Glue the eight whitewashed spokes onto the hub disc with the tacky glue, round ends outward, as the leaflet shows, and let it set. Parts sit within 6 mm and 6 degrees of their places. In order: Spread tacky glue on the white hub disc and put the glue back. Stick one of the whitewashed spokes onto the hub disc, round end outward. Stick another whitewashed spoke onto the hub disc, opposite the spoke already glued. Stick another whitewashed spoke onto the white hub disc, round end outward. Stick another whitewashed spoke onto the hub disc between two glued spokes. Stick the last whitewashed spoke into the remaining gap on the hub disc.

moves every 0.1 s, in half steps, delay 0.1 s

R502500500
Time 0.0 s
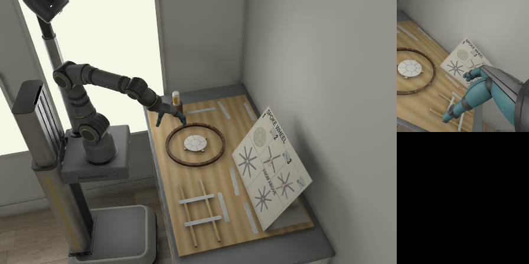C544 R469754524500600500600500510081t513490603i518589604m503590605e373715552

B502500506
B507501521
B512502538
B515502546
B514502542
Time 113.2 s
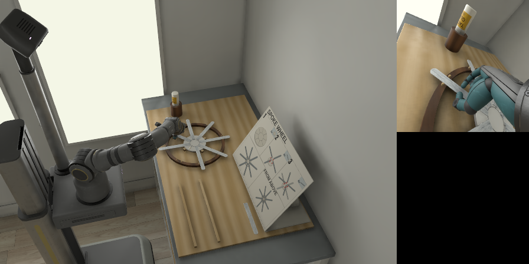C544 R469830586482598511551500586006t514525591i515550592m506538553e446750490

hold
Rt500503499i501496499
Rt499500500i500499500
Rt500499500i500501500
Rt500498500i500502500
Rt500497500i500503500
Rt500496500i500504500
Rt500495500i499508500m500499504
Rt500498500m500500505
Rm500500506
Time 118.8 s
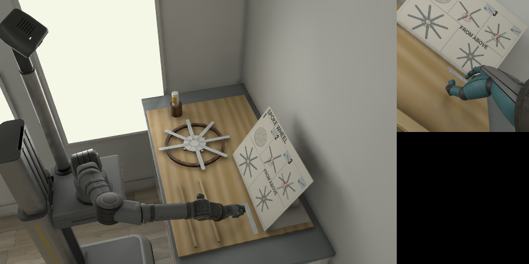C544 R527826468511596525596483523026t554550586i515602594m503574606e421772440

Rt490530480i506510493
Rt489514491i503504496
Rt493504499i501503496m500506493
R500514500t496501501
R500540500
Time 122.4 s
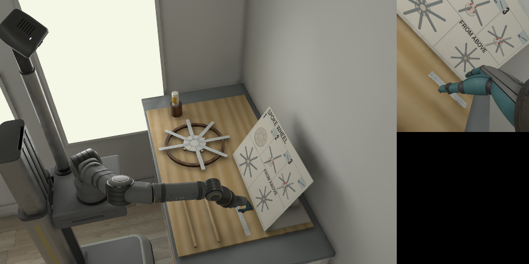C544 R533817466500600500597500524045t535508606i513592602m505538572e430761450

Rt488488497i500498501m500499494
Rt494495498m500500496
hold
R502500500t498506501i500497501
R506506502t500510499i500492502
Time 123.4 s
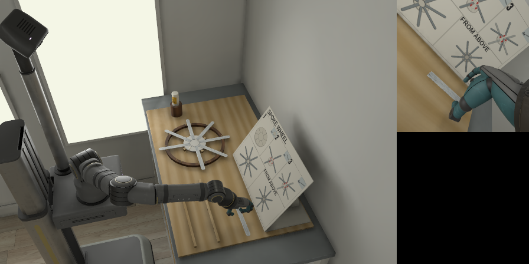C544 R535820467500600500597500524030t513510592i513569593m505537563e433763451

R512514503500498500500i501490499
R512514503i501495500
R510514501t501503499i501495500
R508516501t500500499i500498499m500500499
R506518502t500498500i500498500m500500499
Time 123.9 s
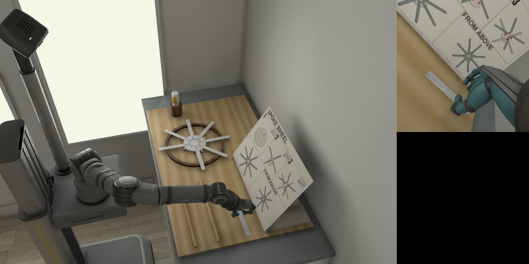C544 R538823467500600500597500525016t514519590i514560592m505537562e436766453

R504518502t500499500i500499500m500499500
R502518500t500501499i500497499m500500499
R502516500t500502500i500499500m500500501
Ri500498500m500501500
Ri500501500m500500501
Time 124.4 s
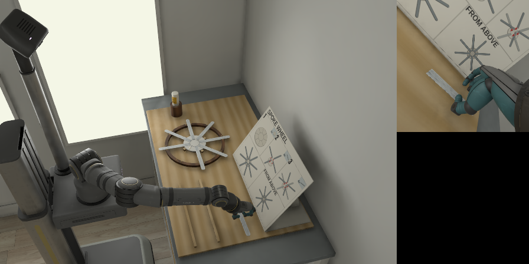C544 R538827467500600500597500525015t514519590i514558591m505537562e436768453

Ri500501500
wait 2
R498514500500498500500
R498528500
R498534500
R500528500
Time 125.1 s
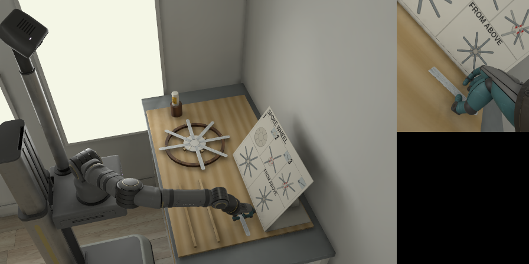C544 R538831467500600500597500525015t514520591i514559591m505536563e437770453

R500518500
hold
R500502500
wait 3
Rt501505500i501496501
hold
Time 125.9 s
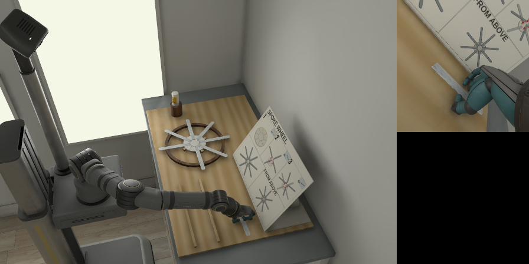C544 R538833467500600500597500525014t514520591i514558591m505536563e437771453

Ri501495500
R500502500i500495500
Ri500495500
Rt500501500i500495500
Rt500502500i500495500
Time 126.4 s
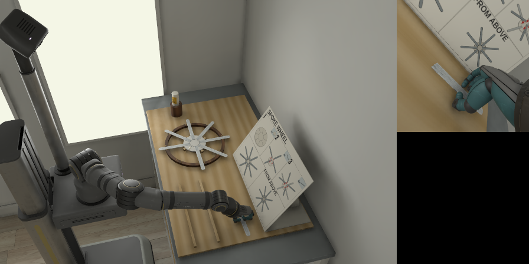C544 R538833467500600500597500525006t515525591i515551591m505536563e437771453

Rt500503500i500496500
Rt500500499i500499499
Rt500503498i501497498m500500498
Rt500505497i501495497m500500497
hold
R500494500t501506498i501494498m500500497
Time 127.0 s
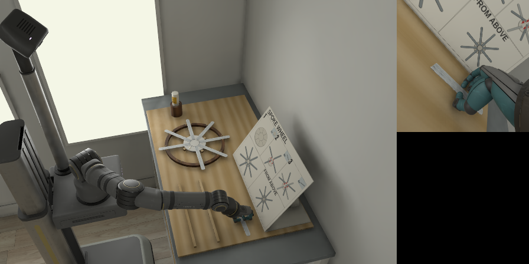C544 R538833467500600500597500525005t515525590i515550591m505537560e437771453

R500480500m500500497
R495462510500504500500t501507497
R484446525500510500500e482452495
R466442549500518500500t500507497i501494497m500500497e472426496
R446448574500524500500e465402507
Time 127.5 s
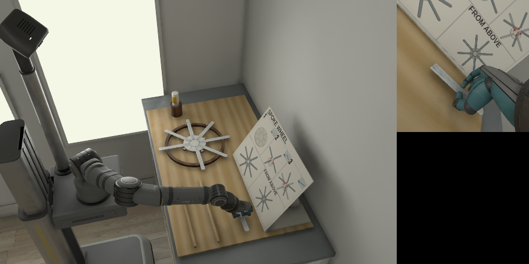C544 R536825471500600500598500520005t515525591i516550592m505537557e434763452

R433458593500526500500e464388525
R424470600500528502500m500500498e468388546
R422476602500528502500e471396560
R422482604502528502500e474406570
R422486604502528500500m500501499e478420573
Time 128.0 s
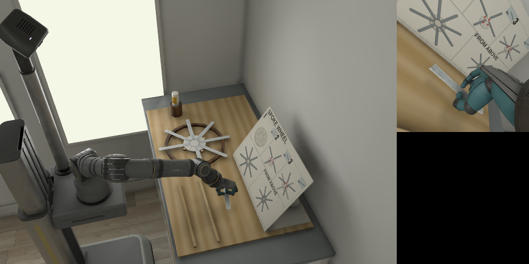C544 R520818492500600499600500500005t515525591i516550592m505537554e427739462

R424488604502530500500e480436573
R424492604500530502500e484450571
R424494604500530502500e489462567
R424496604500528502500e495470562
R424500604502528500500e501480558
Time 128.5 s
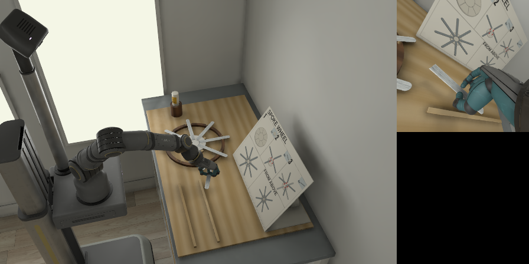C544 R502816515500600499598500478006t515525591i516550592m505538553e424728478

R424502604502528500500e508490557
R424506604500528500500e516500557
R424510604500528502500e526508558
R424516604500528502500e533518563
R430524595500528500500e539526563
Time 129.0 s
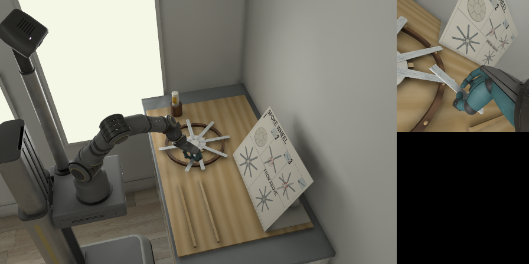C544 R485818539500600500591500458006t515525591i516550592m505538553e427728491

R442534580500524500500
R460538555500518500500
R478536528
R493526510
hold
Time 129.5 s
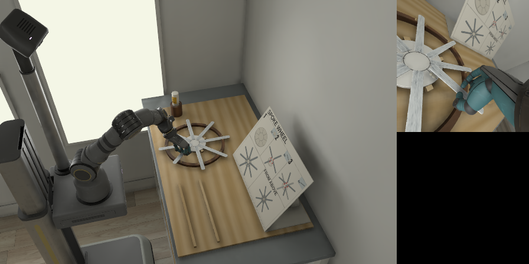C544 R476825550500600499585499447006t515525591i516550592m505538553e434733501

hold
R500500498
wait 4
R502498498
hold
hold
hold
R500510498500504500500
R500522498500506500500
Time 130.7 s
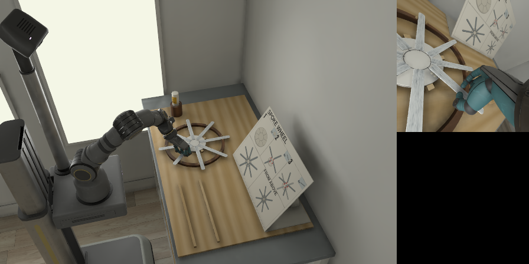C544 R477826550500600500585500447006t515525591i516550592m505538553e434734501

R502524498
R502520498t502506498i501493496
R502510502
R504506504
R506502504
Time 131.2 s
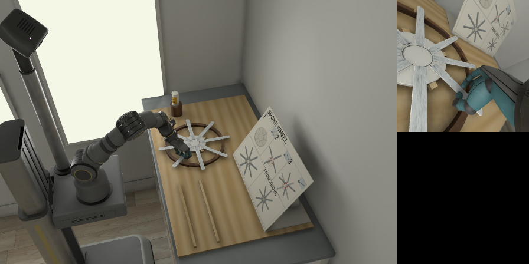C544 R477830550500600500583500445006t515525591i515549592m505538553e436736502

hold
R504502502
hold
hold
R502496500
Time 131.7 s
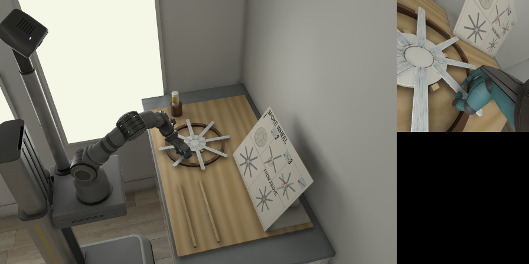C544 R477830551500600500583500445006t516525591i515549592m505538553e437736503

R502492500
R502492500500496500500
R500494500500490500500
R500498500
R500502500
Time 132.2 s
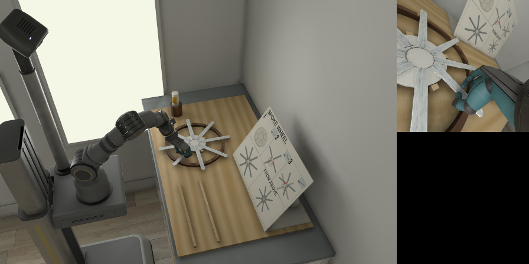C544 R477829551500600499585500448006t516525591i515549591m505538553e436735502

R500506500t500507497i501495497
R500508500
R500506500
hold
hold
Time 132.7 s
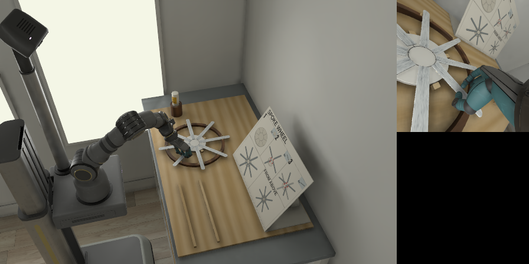C544 R477830551500600500586500448006t516525591i516549591m505538553e436736502

R500498498
R500494498e501500492
R498492498500496500500
R496494498500492500500
R496498498
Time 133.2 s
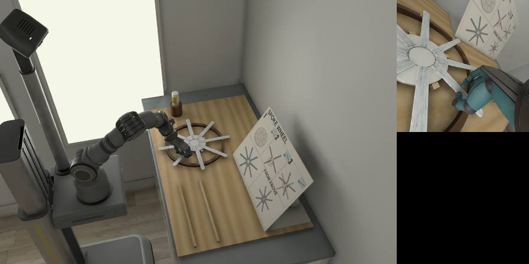C544 R477829551500600500587500450006t516525591i516549591m505538553e436735501

R498502498
R500506498
R500508498
hold
hold
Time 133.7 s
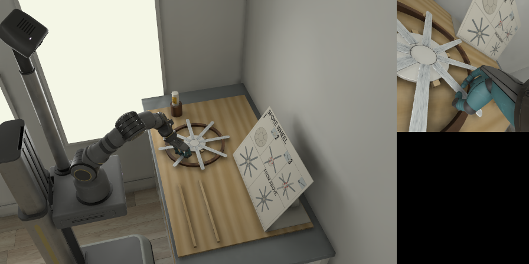C544 R477830551500600500587500452006t516525591i516549591m505538553e436735501

hold
Rt499503499i500497499
Rt500500501i500499500
Rt500499500i500501500
Rt500498500i500502500
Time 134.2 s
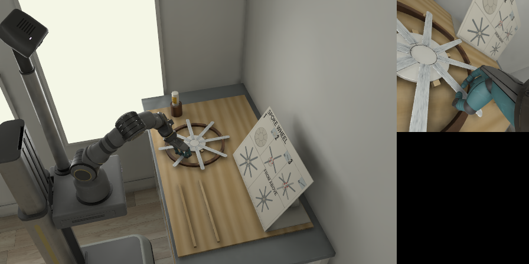C544 R477830551500600500587500452006t516525591i515549591m505538553e436736501

Rt500497500i500503500
Rt500496500i500504500
Rt499495500i499507500m500499503
Rt499497500m500499506
Rt499499500i499505500m500499507
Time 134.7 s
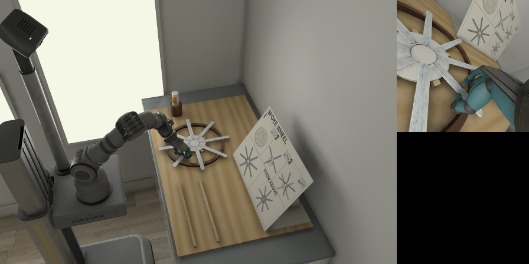C544 R477830551500600500587500451015t515519591i515557591m505537555e436736501

hold
R502494500m500500504
R502486500
R502464498506500506500
R502436496511500519500
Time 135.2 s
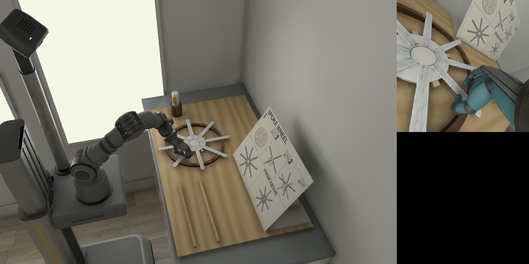C544 R477828551499600500587501451015t515520591i514559591m505536562e435734500

R505412492514496527500e466466445
R509396491514486527500e463466439
R509398489510468521500e461472439
R509412489507450515500
R507430487502436506500
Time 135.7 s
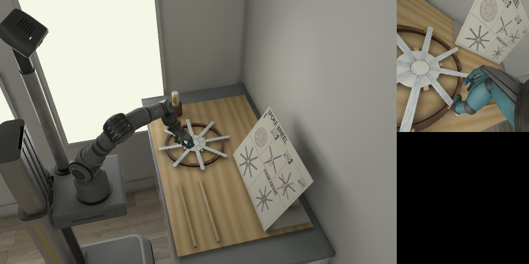C544 R477807550482598507592520467015t515520591i514559591m505536562e427727488

R509438485500428500500
R510442481498426496500e479502436
R512444477500426494500e486514427
R512444475501428490500e490524421
R512446473503428486500e490532417
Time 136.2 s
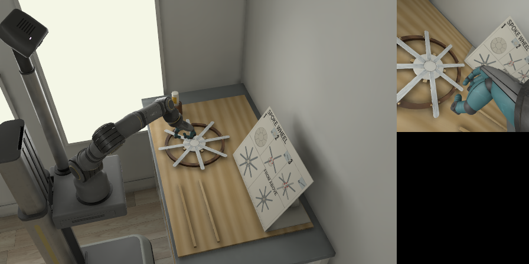C544 R479795546482598497597518515015t515520591i514559591m505536562e422727477

R512446475507428483500e495544415
R510446475510430481500e499556414
R508452479511438483500e502556428
R505464484509454487500e504548448
R503478492507472492500
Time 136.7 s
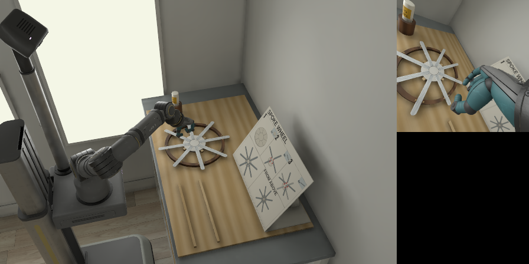C544 R482783540498600499576502564015t515520591i514559591m505536562e421739457

hold
R502496500500496498500
hold
R502500500500500500500
hold
Rt499495500i499505500
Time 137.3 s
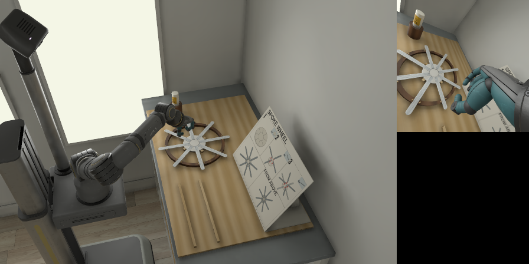C544 R482782540500600500573500569015t515520591i514559591m505536562e421741455

Rt498489500i499511500
Rt498485506i498516507
Rt499484511i499517513
Rt500484512i500518511
Rt500484507i501513505
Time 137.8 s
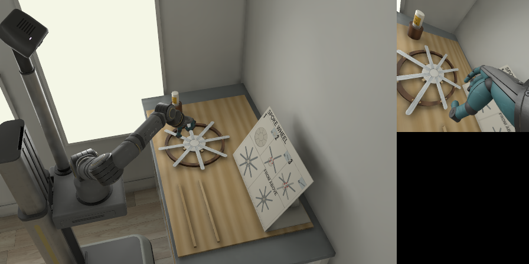C544 R482782540500600500573500569042t513503599i512579602m505536562e421741455

Rt501490502
Rt500495500i500503500
Rt500498499
hold
hold
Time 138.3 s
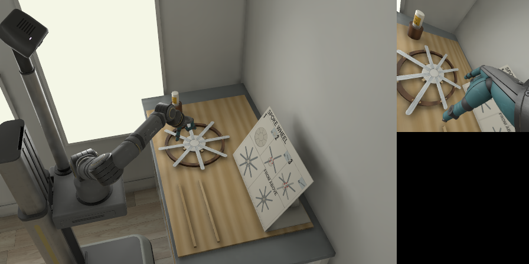C544 R482782540500600500573500569060t513490603i513589604m505536562e421741455

hold
hold
hold
hold
hold
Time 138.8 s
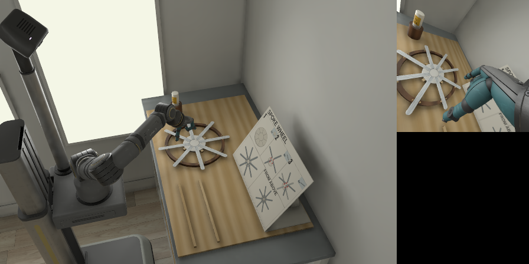C544 R482782540500600500573500569060t513490603i513589604m505536562e421741455

hold
hold
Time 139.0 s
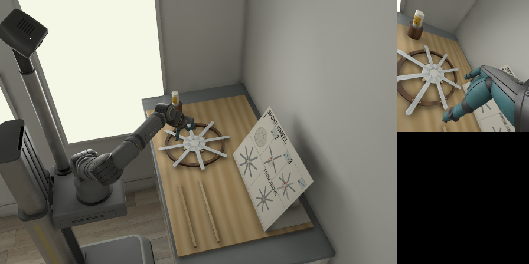C544 R482782540500600500573500569060t513490603i513589604m505536562e421741455

hold
hold
hold
hold
hold
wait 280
done
